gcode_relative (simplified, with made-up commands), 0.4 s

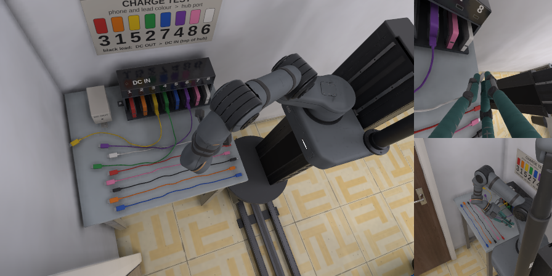R 346 -98 86, -59 -57 -58, -41 -41 81, 15. Base. Camera 678 267 960, -27 -32 -91, -94 30 17

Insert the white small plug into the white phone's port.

G91 G1 X8.3 Y-17.9 Z-0.4 A0.2 B0.0 C15.7 S0.0
